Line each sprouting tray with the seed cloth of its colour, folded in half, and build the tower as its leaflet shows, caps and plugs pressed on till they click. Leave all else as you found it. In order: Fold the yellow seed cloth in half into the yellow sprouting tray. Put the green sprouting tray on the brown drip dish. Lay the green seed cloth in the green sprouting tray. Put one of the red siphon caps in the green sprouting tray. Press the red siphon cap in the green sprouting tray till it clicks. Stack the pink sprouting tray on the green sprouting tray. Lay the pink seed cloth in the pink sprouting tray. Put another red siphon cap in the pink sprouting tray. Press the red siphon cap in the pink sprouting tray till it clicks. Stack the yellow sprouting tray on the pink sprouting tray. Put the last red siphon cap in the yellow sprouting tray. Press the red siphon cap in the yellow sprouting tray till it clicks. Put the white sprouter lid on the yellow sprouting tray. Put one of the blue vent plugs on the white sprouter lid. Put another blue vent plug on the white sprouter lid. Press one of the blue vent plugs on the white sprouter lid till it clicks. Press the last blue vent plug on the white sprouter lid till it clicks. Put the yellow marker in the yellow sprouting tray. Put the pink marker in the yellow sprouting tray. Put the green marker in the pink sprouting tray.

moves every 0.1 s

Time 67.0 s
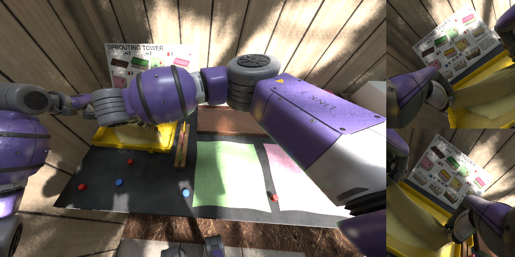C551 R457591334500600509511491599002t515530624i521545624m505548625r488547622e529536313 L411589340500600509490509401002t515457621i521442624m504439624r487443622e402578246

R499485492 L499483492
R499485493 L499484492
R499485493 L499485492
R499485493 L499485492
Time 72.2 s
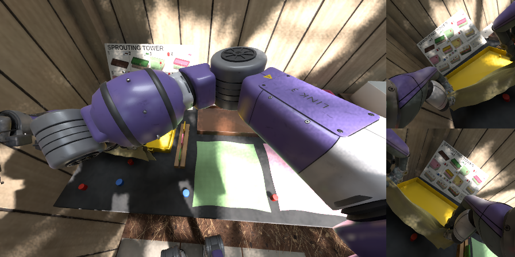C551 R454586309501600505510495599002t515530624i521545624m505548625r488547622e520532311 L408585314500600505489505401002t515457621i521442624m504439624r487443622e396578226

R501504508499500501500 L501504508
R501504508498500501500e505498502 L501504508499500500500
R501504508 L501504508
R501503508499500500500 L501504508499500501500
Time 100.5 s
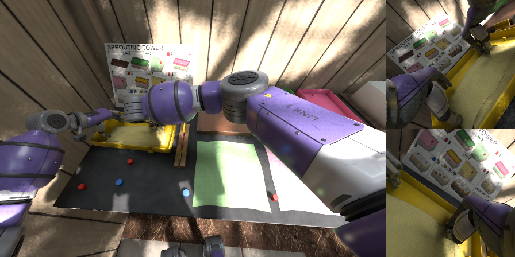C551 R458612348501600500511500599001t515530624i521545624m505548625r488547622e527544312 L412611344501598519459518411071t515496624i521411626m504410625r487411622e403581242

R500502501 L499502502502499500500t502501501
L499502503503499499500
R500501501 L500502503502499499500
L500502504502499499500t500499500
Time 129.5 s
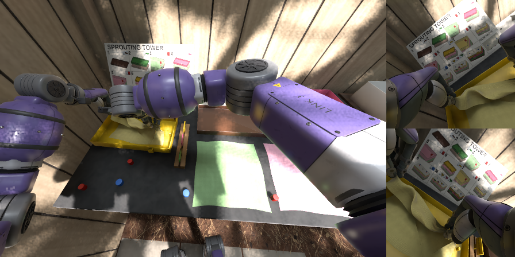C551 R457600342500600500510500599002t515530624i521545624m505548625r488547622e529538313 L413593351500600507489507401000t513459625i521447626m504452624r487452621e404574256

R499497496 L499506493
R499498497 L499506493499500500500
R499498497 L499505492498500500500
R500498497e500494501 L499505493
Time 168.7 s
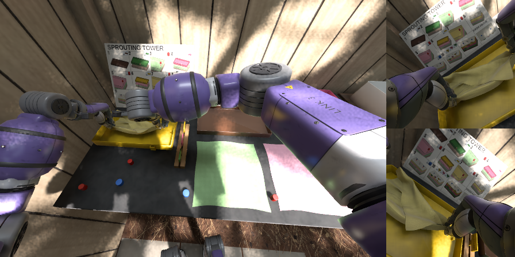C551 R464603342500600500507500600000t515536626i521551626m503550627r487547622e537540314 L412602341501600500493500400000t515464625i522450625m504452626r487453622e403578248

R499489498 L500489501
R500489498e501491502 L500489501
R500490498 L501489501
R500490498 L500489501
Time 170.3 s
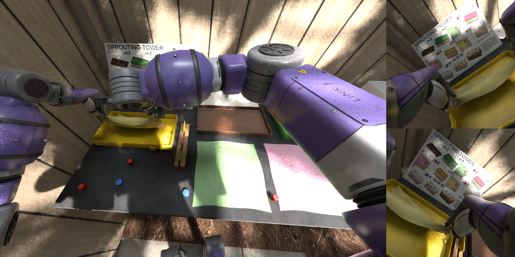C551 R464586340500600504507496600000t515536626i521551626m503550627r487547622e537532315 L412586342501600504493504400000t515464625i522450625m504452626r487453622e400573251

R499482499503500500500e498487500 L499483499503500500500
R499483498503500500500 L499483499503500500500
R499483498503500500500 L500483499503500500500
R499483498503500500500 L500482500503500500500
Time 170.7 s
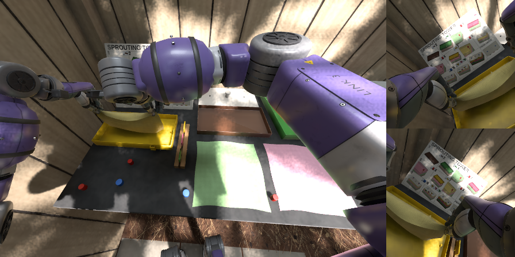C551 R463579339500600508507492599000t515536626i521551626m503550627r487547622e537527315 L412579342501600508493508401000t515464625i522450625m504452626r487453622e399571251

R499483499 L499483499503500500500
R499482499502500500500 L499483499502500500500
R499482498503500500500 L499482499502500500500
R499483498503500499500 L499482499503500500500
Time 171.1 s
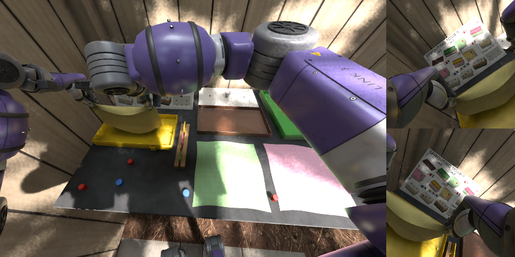C551 R463571339500599512507488599000t515536626i521551626m503550627r487547622e536524315 L412571342500599512493512401000t515463625i522450625m504452626r487453622e398569253

R499483499503500499500e498487499 L499483499503500499500
R499482499503500500500 L499483499503500499500
R499482498503500500500 L499483499503501500500
R499482498503500500500 L500483499503501500500
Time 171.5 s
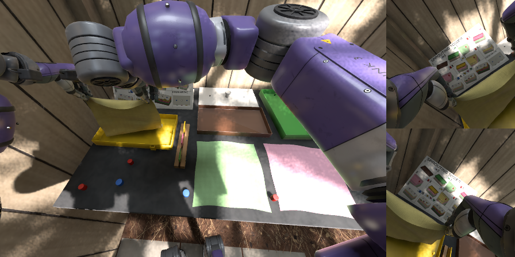C551 R462563338501599517507483598000t515536626i521551626m503550627r487547622e536519315 L411563341501599517493517402000t515463625i522450625m504452626r487453622e397567253

R499482499503500500500 L500483499503500500500
R499483499503500500500 L499482500503500500500
R500483499503500500500t501516495e499482497 L499482500503500500500
R499482498503500500500e499476495 L499483499503500500500e498495501
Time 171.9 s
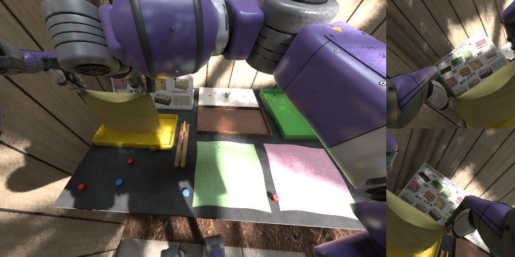C551 R462556338500598521507479597000t515536626i521551626m503550627r487547622e535514314 L411556341501598521492521403000t515463625i522450625m504452626r487453622e396564255

R499483498503500500500e499480496 L499483499503500500500e499495504
R499483498503500499500e498485496 L499484499503500500500
R499483499e500485496 L500483499503500500500
R499490499501500500500e499490497 L500490499
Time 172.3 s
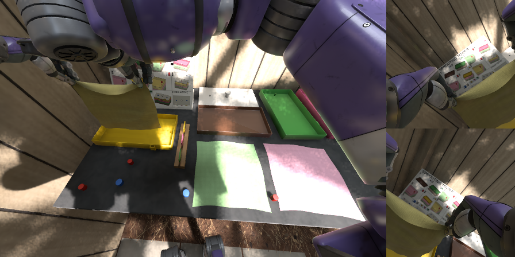C551 R462549337501597525507475597000t515536626i521551626m503550627r487547622e534506312 L411549341501597525492525404000t515463625i522450625m504452626r487453622e396562256

R500497500 L500496500
hold
hold
R500500500
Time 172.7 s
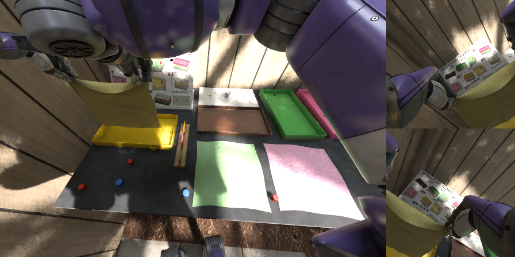C551 R462547337501597525507475596000t515536626i521551626m503550627r487547622e534505312 L411547341501597526492526404000t515463625i522450625m504452626r487453622e395561256

hold
hold
hold
hold
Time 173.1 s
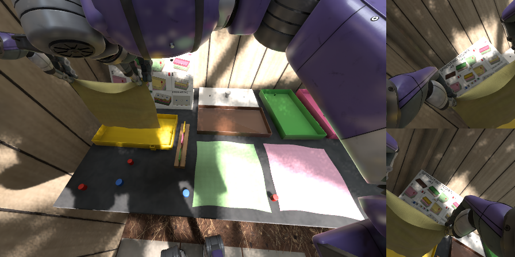C551 R462547337501597525507475596000t515536626i521551626m503550627r487547622e534505312 L411547341501597526492526404000t515463625i522450625m504452626r487453622e395561256

hold
hold
hold
hold
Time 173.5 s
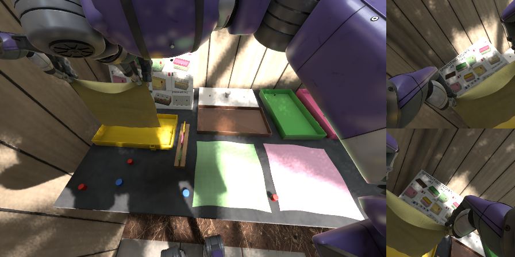C551 R462547337501597525507475596000t515536626i521551626m503550627r487547622e534505312 L411547341501597526492526404000t515463625i522450625m504452626r487453622e395562256

hold
hold
hold
hold
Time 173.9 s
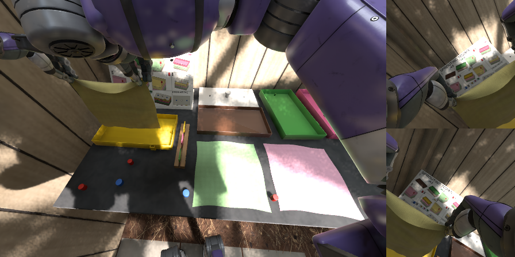C551 R462547337501597525507475596000t515536626i521551626m503550627r487547622e534505312 L411547341501597526492526404000t515463625i522450625m504452626r487453622e395562256

hold
hold
hold
hold
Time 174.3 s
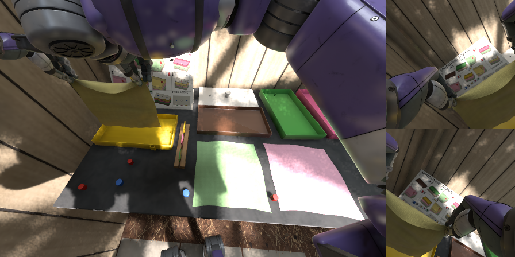C551 R462547337501597525507475596000t515536626i521551626m503550627r487547622e534505312 L411547341501597526492526404000t515463625i522450625m504452626r487453622e395562256

R500500493501500500500 L500500494
R500499487e499491497 L500500487501500500500
R499498484501500500500e498483494 L499500483
R499499484501500500500e496480492 L499499483
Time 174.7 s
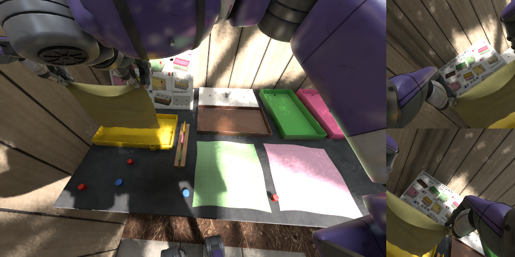C551 R462547332501596527507473596000t515536626i521551626m503550627r487547622e533501311 L410547335501596527493527404000t515463625i522450625m504452626r487453622e394563253

R500500484e494483492 L499499485500500500500
R500500484501500499500e495488494 L499499485501500500500
R500499485e494494496 L500500485
R499499484e494490494 L500499484501500499500
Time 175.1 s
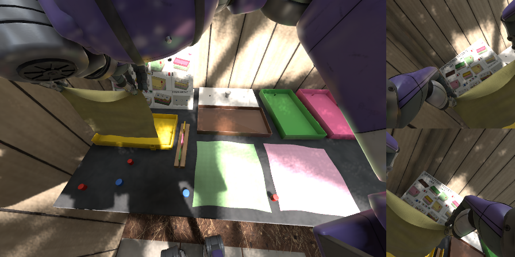C551 R462547326501596528507472596000t515536626i521551626m503550627r487547622e531496308 L410547330501596528493528404000t515463625i522450625m504452626r487453622e392564248

R499499484e494486492 L499499484
R499499484501500500500e494489493 L499500484
R500499485e494494495 L500499485500500500500
R500500485501500500500e494496496 L500499485501500500500
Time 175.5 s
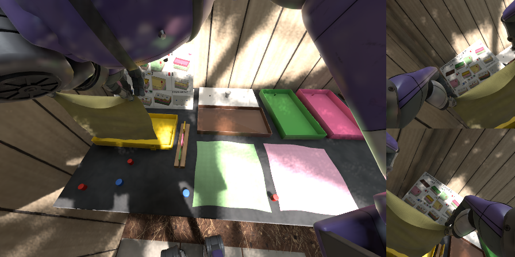C551 R461546319501596529507471595000t515536626i521551626m503550627r487547622e529491305 L410546323502596529493529405000t515463625i522450625m504452626r487453622e391565243

R500500485e492492493 L499499485
R499499484e493491493 L499499484
R499499484501500500500 L499499484501499500500
R500501486 L500501486
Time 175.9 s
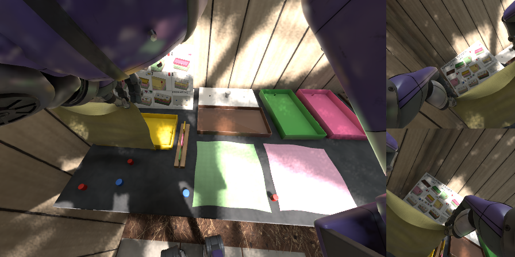C551 R461546312501595531507469595000t515536626i521551626m503550627r487547622e526488302 L410546315501595531494531405000t515463625i522450625m504452626r487453622e390567238

R500505492 L500506492499500500500
R500510497499500499500 L500511497
R500514500498500499500 L500513500498500500500
R500515501498500500500e499514507 L500514501498500500500
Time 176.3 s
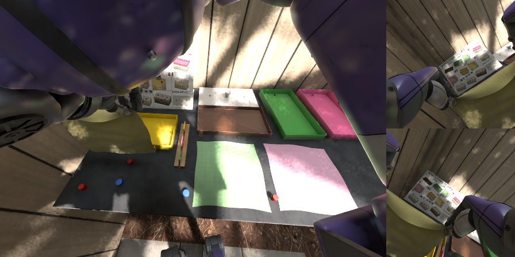C551 R461551310502596529506471595000t515536626i521551626m503550627r487547622e524490303 L410551314502596529494529405000t515463625i522450625m504452626r487453622e390569234

R500514501e499516508 L500514501
R500513500499500500500e499516508 L500513500499500500500
R500507500499500500500 L500507500499500500500
R500503500 L500503500
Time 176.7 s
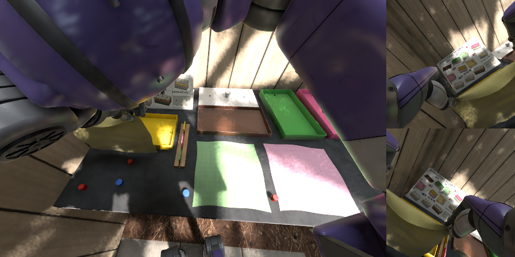C551 R461555310502596528507472596000t515536626i521551626m503550627r487547622e523496306 L410555314502596528493528404000t515463625i522450625m504452626r487453622e392572232

R500500500
hold
hold
R500501504 L500501505
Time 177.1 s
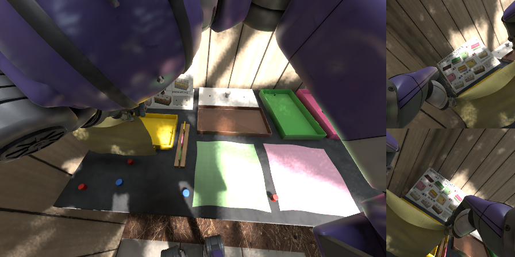C551 R461555310502596528507472596000t515536626i521551626m503550627r487547622e523496306 L410555314502596528493528404000t515463625i522450625m504452626r487453622e392572232

R501503508499500500500e505496500 L501502509499500500500
R501504511e506493499 L501503510
R501502510499500501500e505493498 L501503510499500500500
R501502509498500501500 L501503510499500500500
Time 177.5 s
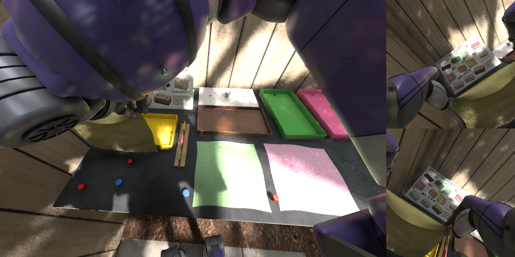C551 R461556315501596526507474596000t515536626i521551626m503550627r487547622e525494305 L410556318502597526493526404000t515463625i522450625m504452626r487453622e392571235

R501503510 L501502510499500501500
R501504510499500500500 L500502510
R500503510499500500500 L500503510499500500500
R500502510499500500500 L501503509
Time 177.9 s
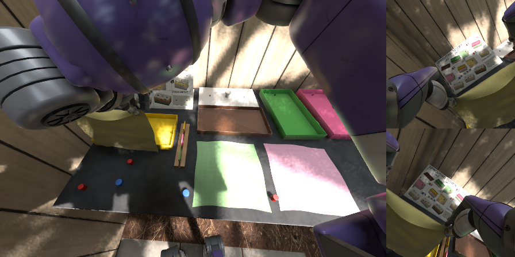C551 R462557319501597524507476597000t515536626i521551626m503550627r487547622e527495307 L410557323501597524493524403000t515463625i522450625m504452626r487453622e392570238

R501503510499500500500 L501503509499500500500
R501503509 L501503510
R501503509499500500500 L501503510499500500500
R501503510499500500500 L501503510499500500500
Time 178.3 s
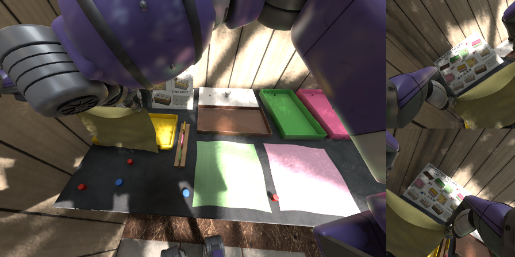C551 R462559322501597523507477597000t515536626i521551626m503550627r487547622e529497308 L411559326501597523493523403000t515463625i522450625m504452626r487453622e393570242

R501503510499500501500 L500503510499500500500
R500503510499500501500 L501503510499500500500
R501503509499500500500 L501503509499500500500
R501504509499500500500 L501503509
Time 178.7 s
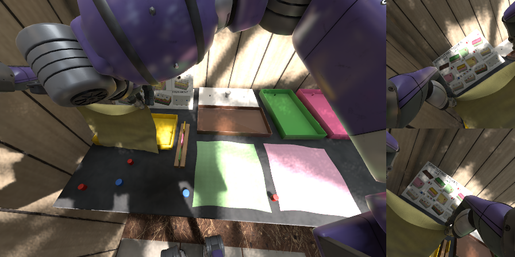C551 R462560327501598521507479597000t515536626i521551626m503550627r487547622e531498309 L411560331501598521493521402000t515463625i522450625m504452626r487453622e394569245

R500505508499500500500 L500505508499500500500
R500505507499500500500 L500505507
R501505507 L501505507
R501505507499500500500 L501505507499500501500
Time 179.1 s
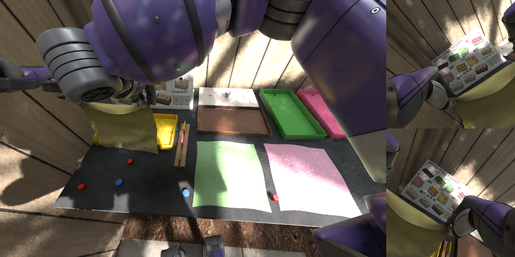C551 R463562330501598520507480598000t515536626i521551626m503550627r487547622e532500310 L412562334501598520493520402000t515463625i522450625m504452626r487453622e395569247

R501505507 L501505507
R500505508 L500505508499500500500
R500505508499500500500 L500505508
R501505507 L500505507
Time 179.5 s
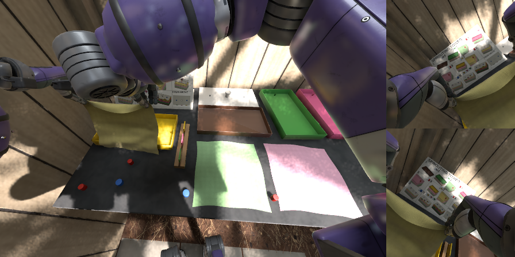C551 R463565334501598518507482598000t515536626i521551626m503550627r487547622e533502311 L412565337501598519493519402000t515463625i522450625m504452626r487453622e397569249

R501505507 L501505507499500500500
R500505507 L501505507
R500505507499500500500 L501505507
L500503504
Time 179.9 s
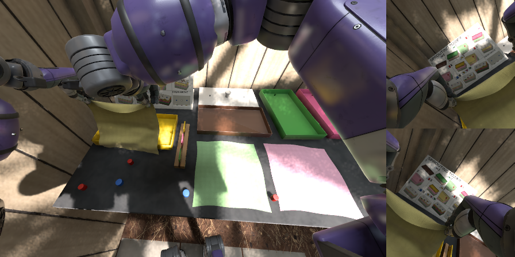C551 R463567336501598517507483598000t515536626i521551626m503550627r487547622e533504311 L412567340501598517493517402000t515463625i522450625m504452626r487453622e398570251

R501501501
hold
R500500500 L500500500
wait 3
R500503502 L501503502499500500500
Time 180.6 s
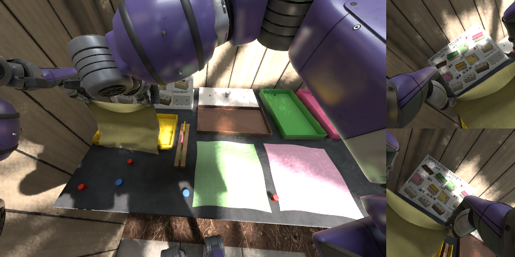C551 R463567337501598517507483598000t515536626i521551626m503550627r487547622e534504311 L412567340501598518493518402000t515463625i522450625m504452626r487453622e398570251

R500506504499500500500 L501506504
R500507506 L500507506499500500500
R501507506 L500507506
R501507505499500500500 L500506505499500500500
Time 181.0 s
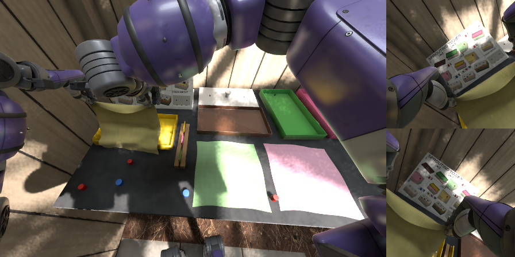C551 R463570339501599516507484598000t515536626i521551626m503550627r487547622e534506312 L412570342501599516493516402000t515463625i522450625m504452626r487453622e399570252

R500507505 L501507505
R500507506499500501500 L501507505499500500500
R500507506 L500508505
R501507505499500500500 L500506505499500500500
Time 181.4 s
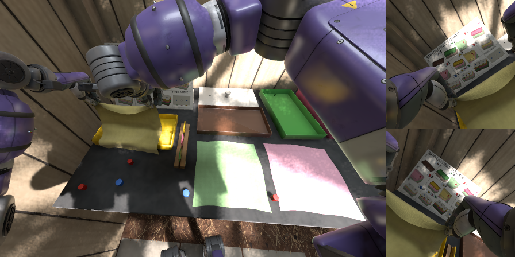C551 R463573341500599515507485599000t515536626i521551626m503550627r487547622e534508313 L412573345501599515493515401000t515463625i522450625m504452626r487453622e400571254

R500507505 L501507505
R500506506499500500500 L501506506
R500505507 L500505507499500500500
R501505508499500500500 L500504508
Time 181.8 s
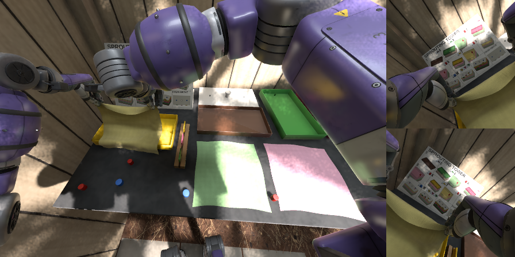C551 R463575343500599513507487599000t515536626i521551626m503550627r487547622e534510313 L412575347501599514493514401000t515463625i522450625m504452626r487453622e401571255

R501505508 L501504508499500501500
R501504507499500500500 L501504507
R500504507 L501504507499500500500
R500504508 L500505507
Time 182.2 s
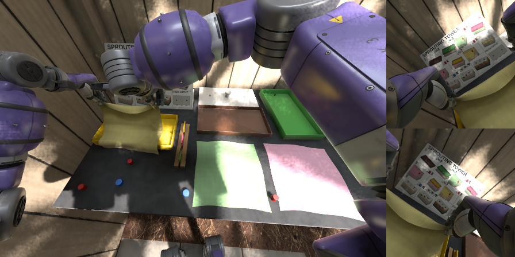C551 R464577347500599512507488599000t515536626i521551626m503550627r487547622e535512314 L413577350500599512493512401000t515463625i522450625m504452626r487453622e403570258

R500505507499500500500 L500505508
R501505507 L500505508499500500500
R501504507 L501504507
L501502504
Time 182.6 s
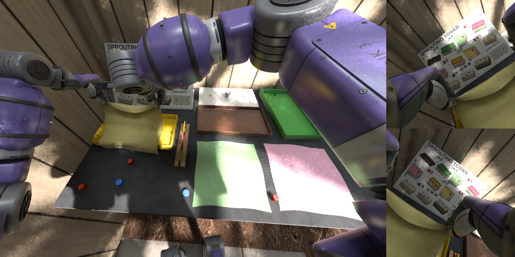C551 R464579350501599511507489599000t515536626i521551626m503550627r487547622e535514314 L413579354501599510493510401000t515463625i522450625m504452626r487453622e404569260

R500501501 L500501501
hold
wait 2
R500500501
R500501503 L500502503
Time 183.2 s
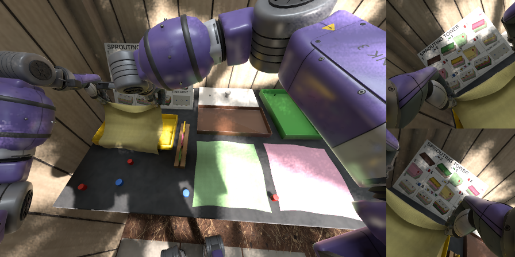C551 R464580350500599511507489599000t515536626i521551626m503550627r487547622e535514314 L413579354501599510493510401000t515463625i522450625m504452626r487453622e404570260

R500503506e500500500 L500503506
R500504507e500501500 L501503507501500500500
R501503507e499501500 L501503507
R501502507501500500500 L500503507
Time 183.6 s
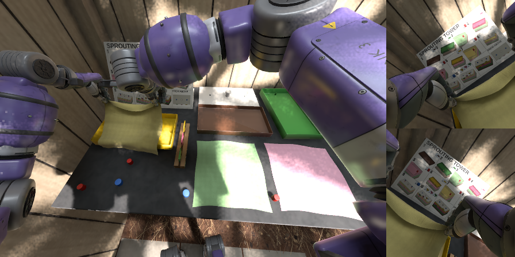C551 R464580352500599511507489599000t515536626i521551626m503550627r487547622e535513314 L413579356501599511493511401000t515463625i522450625m504452626r487453622e405569262

R501505507 L500505507501500500500
R500506507 L501506507
R500503508501500500500 L501503507501500500500
R501503507 L500503507
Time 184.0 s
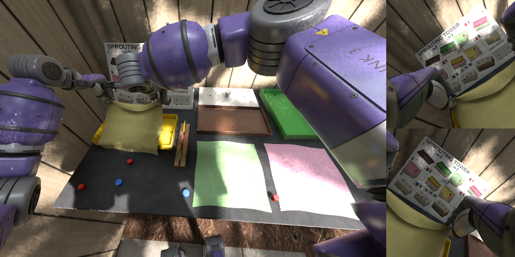C551 R464582356501599512507488599000t515536626i521551626m503550627r487547622e534516314 L413582360501599512493512401000t515463625i522450625m504452626r487453622e407569263

R501503507 L500504507501499500500
R500504507501500500500 L500504507
R500504507 L501503508501500500500
R501503508 L501503508
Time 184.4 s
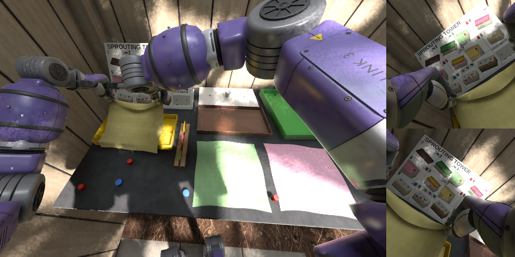C551 R464584359501599513507487599000t515536626i521551626m503550627r487547622e534517314 L413584363501599513493513401000t515463625i522450625m504452626r487453622e408569265

R501502509501500500500 L501503508501500500500
R501502509 L500502508502500500500
R501502508501500500500 L500502508
R501502508501500500500 L501502509501500500500
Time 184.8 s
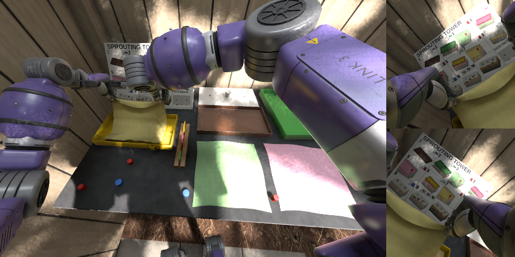C551 R465585363501599514507486599000t515536626i521551626m503550627r487547622e534518314 L414585366501599515493515401000t515463625i522450625m504452626r487453622e410569267

R500503509501500500500 L501502509501500500500
R500503508501500500500 L500502508
R501502508 L500502508501500500500
R501502509501500500500e498499499 L501503509
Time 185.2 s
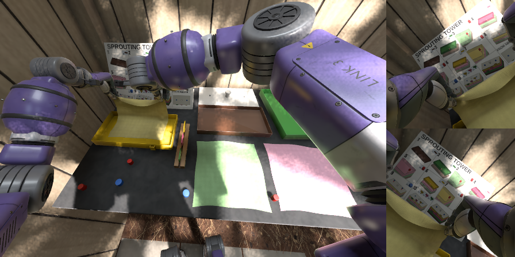C551 R465586367501599515507485599000t515536626i521551626m503550627r487547622e533520314 L414586370501599516493516402000t515463625i522450625m504452626r487453622e412567269

R501502508 L501502508501500500500
R500501505501500500500 L501501505
hold
hold
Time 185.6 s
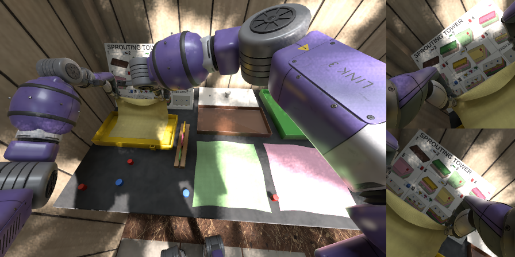C551 R465587369501599516507484598000t515536626i521551626m503550627r487547622e532520314 L414587373501599517493517402000t515463625i522450625m504452626r487453622e413567271

hold
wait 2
R499502497499500501500 L499502497499500500500
R499504494498500501500 L498504494498500500500
R499505492497500500500 L498505493497500500500
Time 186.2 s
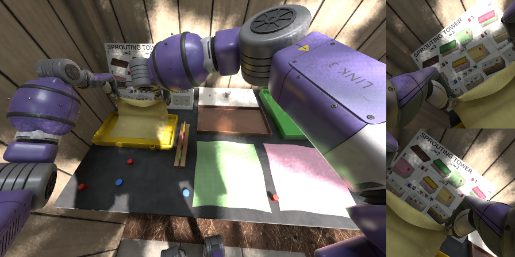C551 R465588368500599515507485599000t515536626i521551626m503550627r487547622e532521314 L414588371501599516493516401000t515463625i522450625m504452626r487453622e412567270

R499505492497500500500 L498505493497500500500
R499505492497500500500 L499505493497500500500
R499505493497500500500 L499505493497500500500
R499504493498500500500 L499504492497501500500
